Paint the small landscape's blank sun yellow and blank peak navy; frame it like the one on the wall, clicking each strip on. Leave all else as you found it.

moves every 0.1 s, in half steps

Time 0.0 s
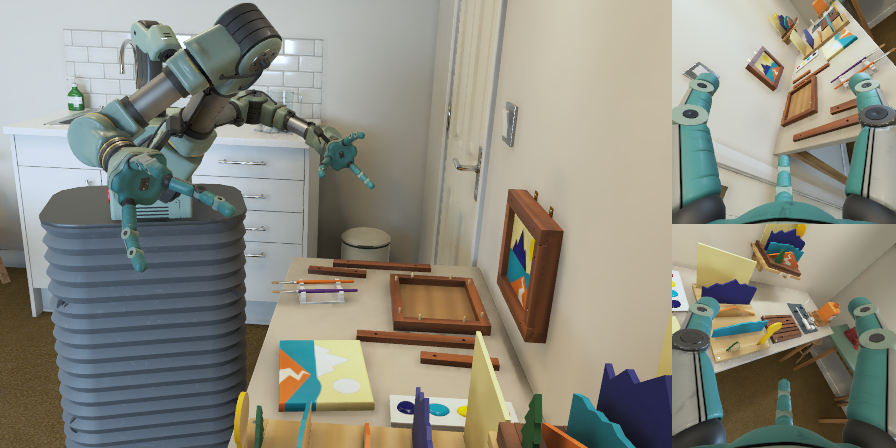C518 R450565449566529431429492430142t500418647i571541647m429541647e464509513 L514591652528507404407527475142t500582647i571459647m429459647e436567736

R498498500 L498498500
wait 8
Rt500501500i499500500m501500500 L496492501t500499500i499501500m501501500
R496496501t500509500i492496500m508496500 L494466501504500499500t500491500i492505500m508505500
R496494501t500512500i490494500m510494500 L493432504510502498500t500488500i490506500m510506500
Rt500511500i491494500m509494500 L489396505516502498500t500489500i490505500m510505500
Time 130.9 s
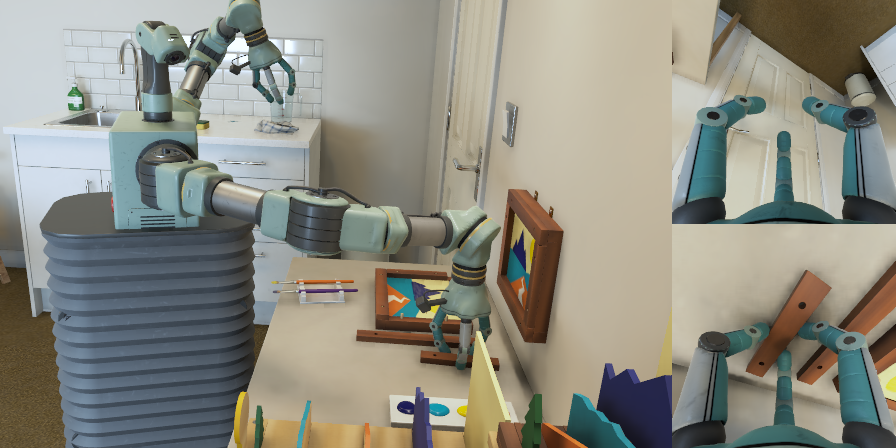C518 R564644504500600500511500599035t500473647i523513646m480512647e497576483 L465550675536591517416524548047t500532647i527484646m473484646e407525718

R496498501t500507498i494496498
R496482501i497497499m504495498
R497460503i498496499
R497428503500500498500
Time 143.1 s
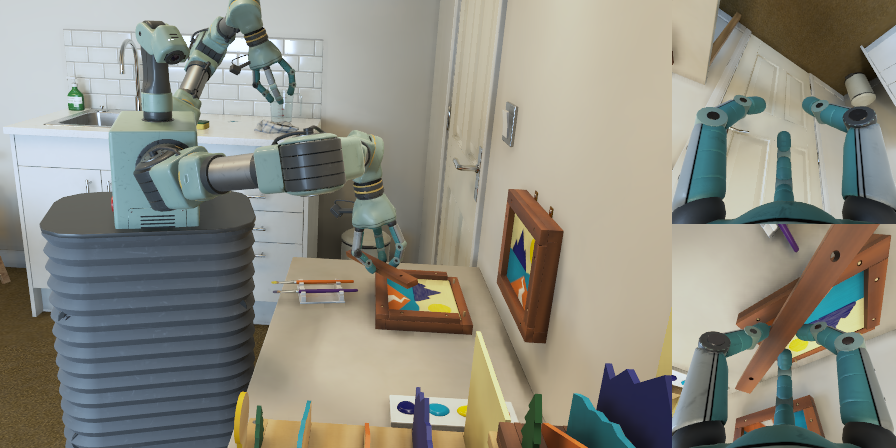C518 R531619553523597502587479545031t500473647i521512645m483511646e494553484 L465550675536591517416524548047t500532647i527484646m473484646e407525718

R545510543509544512500
R566518536508544515500
R587528531506544515500
R606536523504542516500i497499499m505496498
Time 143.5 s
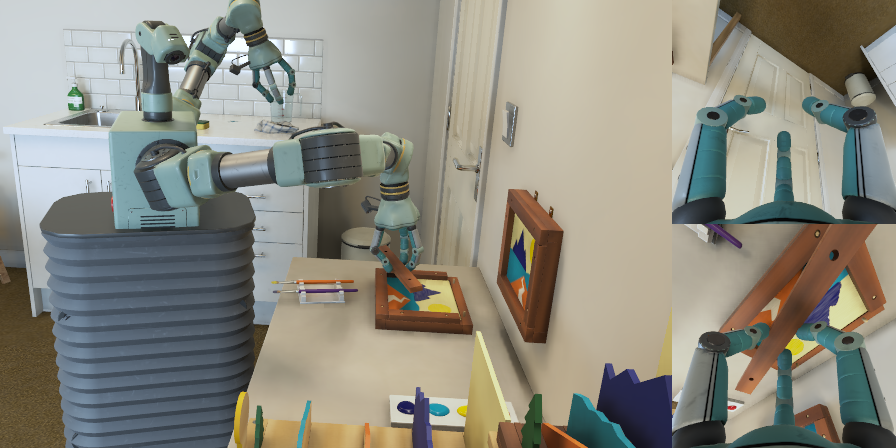C518 R543623559514599501597486519031t500473647i521512646m483511646e501553495 L465550675536591517416524548047t500532647i527484646m473484646e407525718

R617544518502538516500
R613542511501534514500
R598536506501528512500
R566524503502520508500
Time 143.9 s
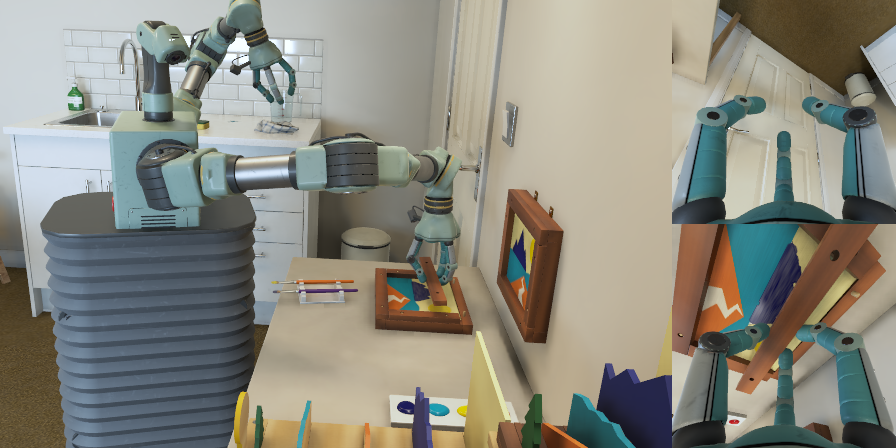C518 R560630561505600499600495500030t500474647i520512645m484512646e509559511 L465550675536591517416524548047t500532647i527484646m473484646e407525718

R535510500
hold
hold
R498496499500500498500
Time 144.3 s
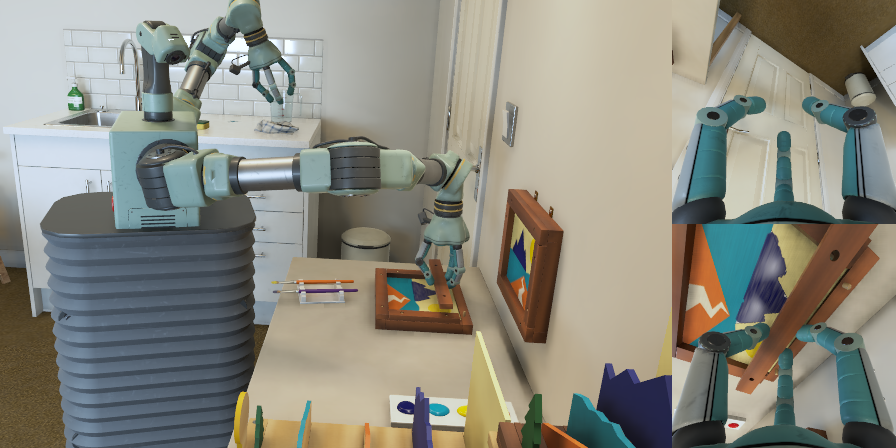C518 R565632562503600500600497496030t500474647i520512645m484512646e511561515 L464550675537591517416524548047t500532647i527484646m473484646e407525718

hold
hold
R519502495500500502500
R543506490499500504500
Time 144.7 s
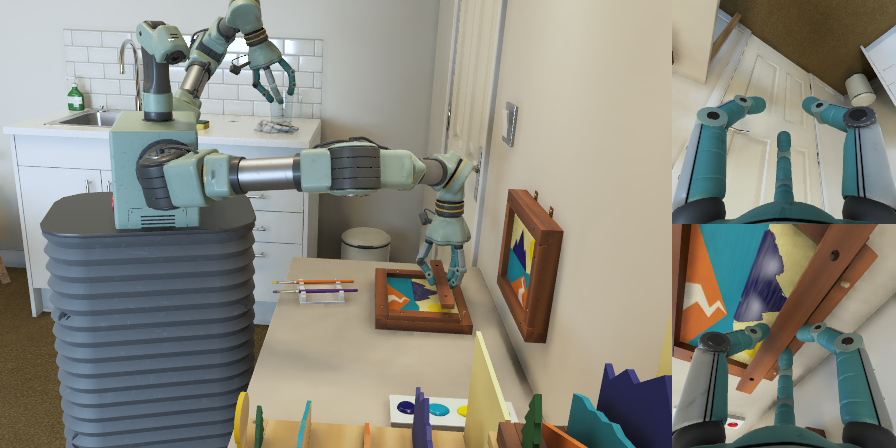C518 R567632561503600499600497496030t500474647i520512645m484512646e511562516 L465550675536591517416524548047t500532647i527484646m473484646e407525718

R558512486499500506500
R555514487
R537518491500500502500
R515518494
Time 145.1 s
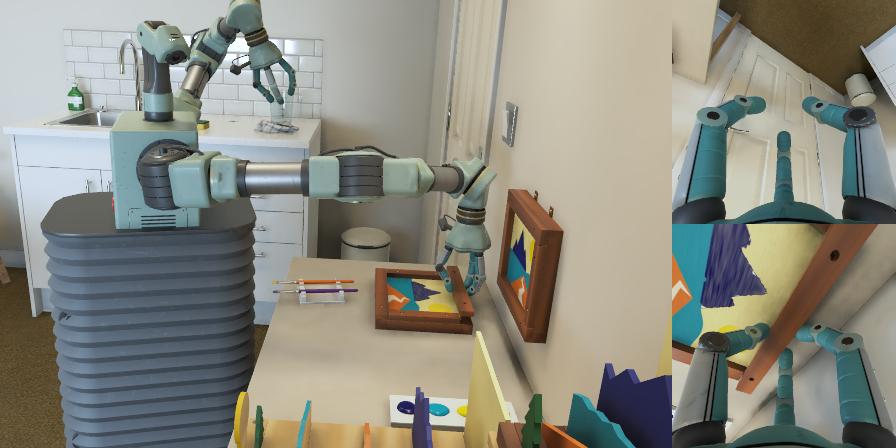C518 R575635560500600499600500496030t500474647i520512645m484512646e513568526 L465550676536592517416524548047t500532647i527484646m473484646e407525718

R501520498
R498516499
R498514499
hold
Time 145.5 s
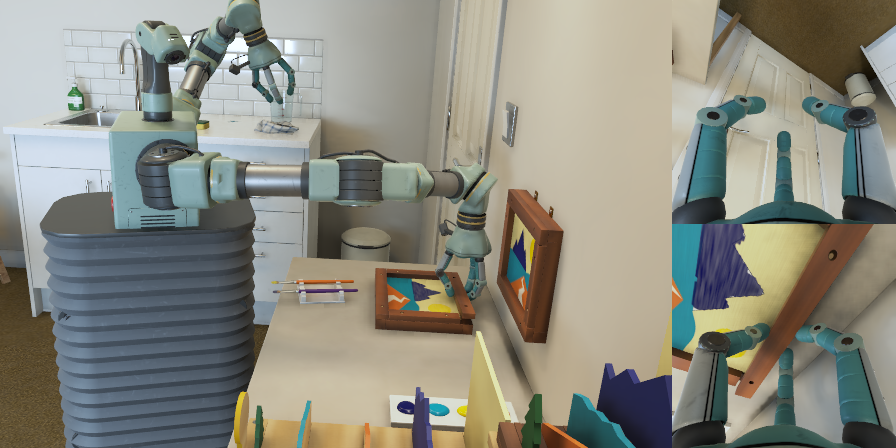C518 R576638560500600499600500496029t500474646i519512645m485512646e514570527 L464550675537591517416525548047t500532647i527484646m473484646e407525718

hold
R498504499
hold
Rm501495498
R496498499
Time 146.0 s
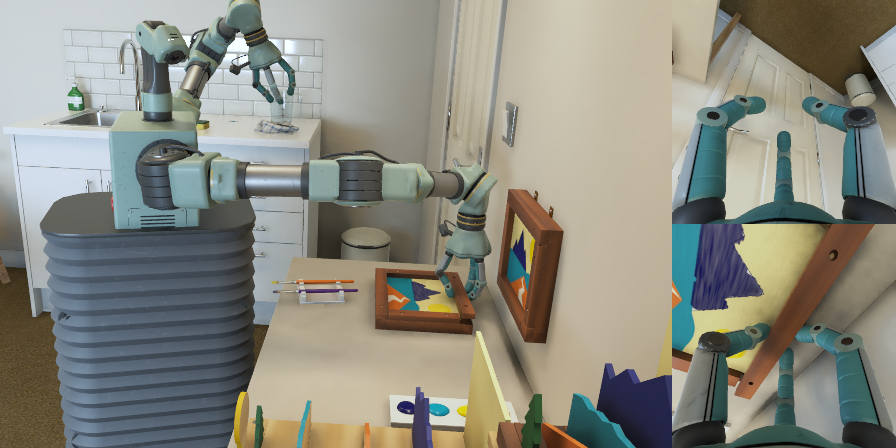C518 R576638560500600499600500496029t500474646i519512645m486512645e514570527 L465550675536591517416524548047t500532647i527484646m473484646e407525718

R496494499
R495496497
R495498497
R495500497
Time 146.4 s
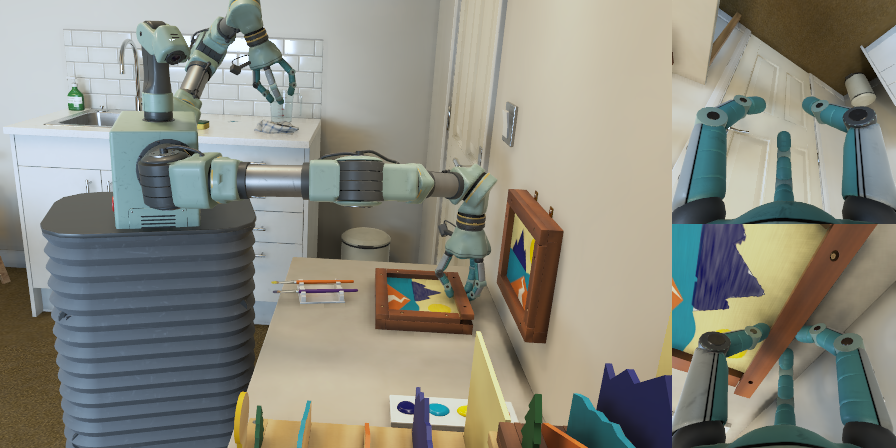C518 R575638560500600499600500496029t500474647i519512645m486512645e514570526 L465550675536592517416524548047t500532647i527484646m473484646e407525718

R496502499
hold
hold
hold
hold
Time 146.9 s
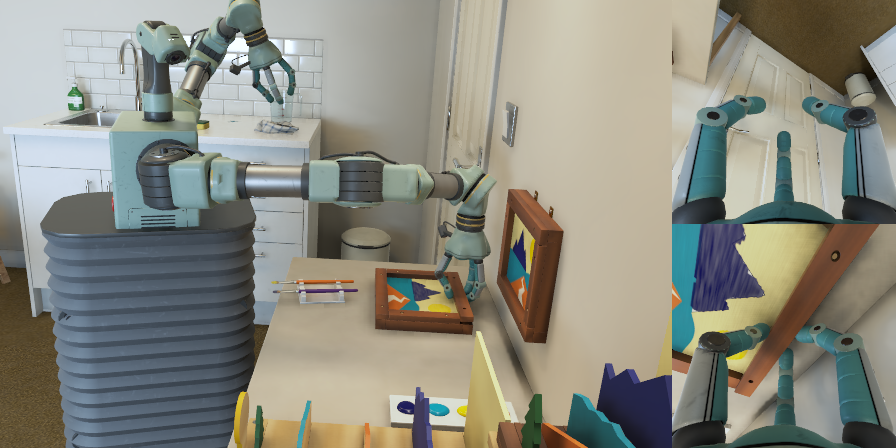C518 R575639560500600499600500496029t500474647i519512645m485512645e514570526 L465550675536591517416524548047t500532647i527484646m473484646e407525718

hold
Rt500504499m502497499
Rt500501500i500499500m501499500
Rt500499500i501500500m499500500
Rt500498500i502501500m498501500
Rt500497500i503502500m497501500
Rt500496500i504502500m496502500
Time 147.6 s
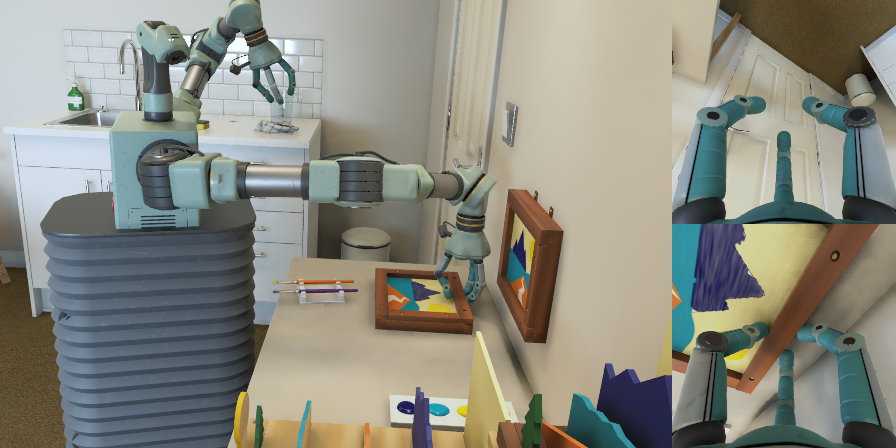C518 R575639560500600499600500496034t500471647i521514645m483513645e514570526 L465550675536591517416524548047t500532647i527484646m473484646e407525718

Ri506503501m491503501
Ri505502501m491503501
Ri504501501m492502501
Ri503500501
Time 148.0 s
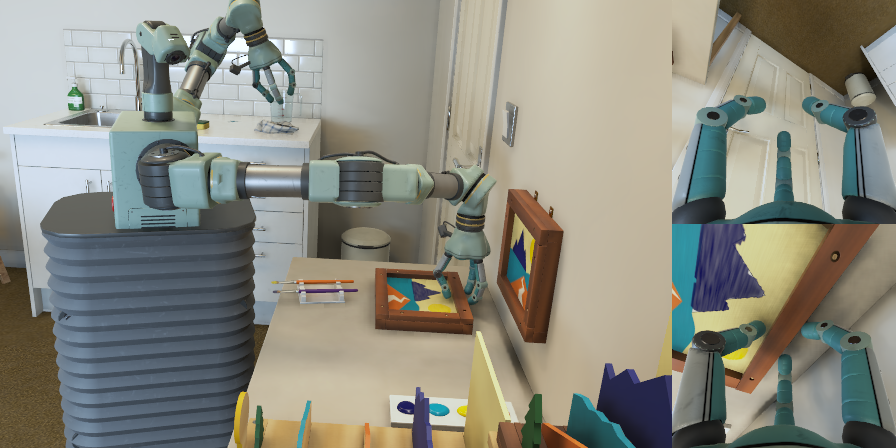C518 R575639560500600499600500496045t500468647i526516646m475516646e514570526 L465550675536591517416524548047t500532647i527484646m473484646e407525718

R498496499
R496482499m499500500
R494468499
R481468505
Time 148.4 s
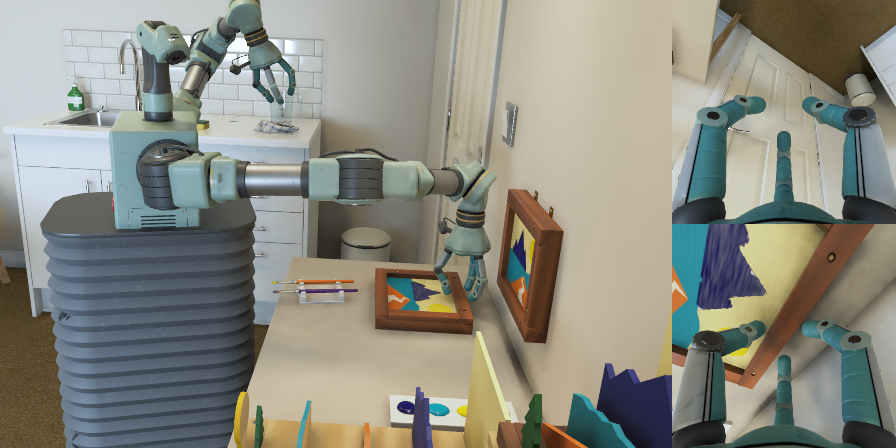C518 R575636560500600499600500496047t500468647i527516646m473516646e513569525 L465550675536591517416524548047t500532647i527484646m473484646e407525718

R467484510
R467502508
R475514506
R486520503
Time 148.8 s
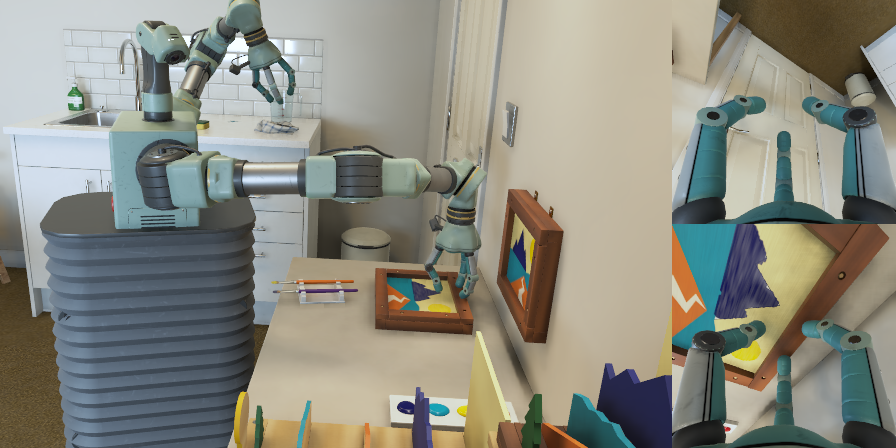C518 R571636561501600499600499496047t500468647i527516646m473516646e513567521 L465550675537591517416524548047t500532647i527484646m473484646e407525718

R492524502
R494530499
R496538499m500499501
Ri502499501
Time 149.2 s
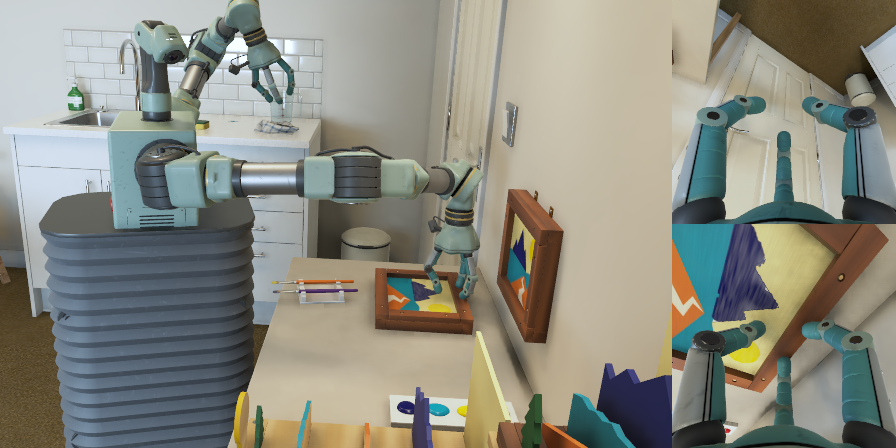C518 R571636561502600499600498496048t500468647i526516645m471517645e513567521 L464550676537591517416525548047t500532647i527484646m473484646e407525718

R493536497499500506500
Ri503500503m501499502
hold
Rm502499502
R493532497t500495500i509504504m497502503
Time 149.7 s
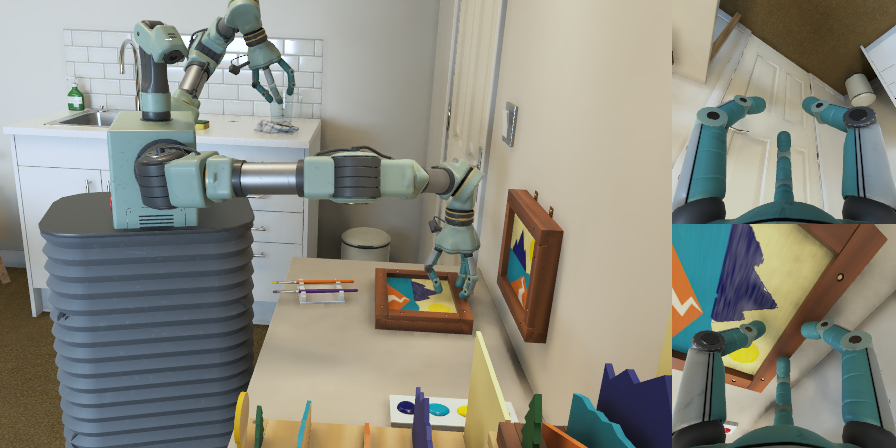C518 R571636562503600499600497495047t500468647i526515645m471516645e513567522 L464550676537591517416525548047t500532647i527484646m473484646e408525718

R493514496t500486500i518509503m489507503
R491492498t500479500i529515502m478513502
R489460496501500504500t500480500i537519500m470517501e495468497
R485426495501500498500i535518497m470517498e490448482
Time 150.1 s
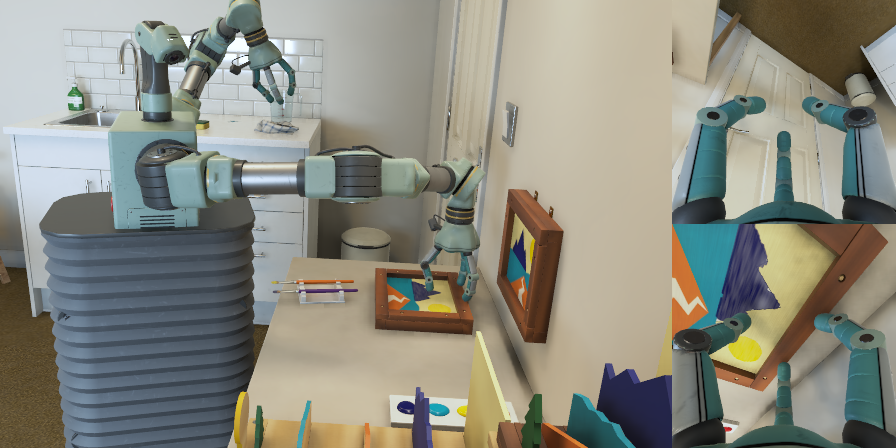C518 R570635561500600499600500496091t500448647i548527648m454526648e513566521 L465550676536592517416524548047t500532647i527484646m473484646e408525718

R466394494502500489500i512507497m491505498
R440382491504500481500i494498500m503498499
R425382487505500476500i488495501m508496500
R421386486504500474500i490495501
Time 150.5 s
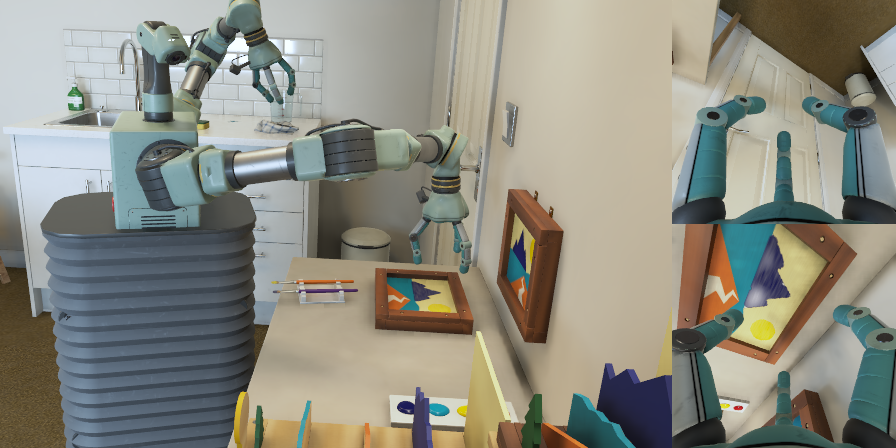C518 R564619561508600500600492495108t500443647i557533646m446531646e507552509 L465550676536591517416524548047t500532647i527484646m473484646e407525718

R419390486504500474500m503498500
R419390488504500472500
R415392487506500472500
R417394488506500472500
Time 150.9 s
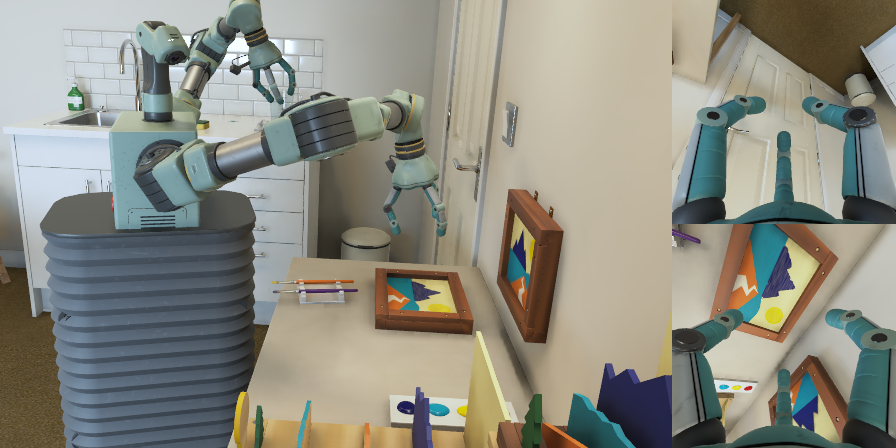C518 R549597558528596504596473495100t500443647i550529646m450529646e496540495 L465550675536592517416524548047t500532647i527484646m473484646e407525718

R424410489504500474500
R440428491503500479500
R464458494
R483480498
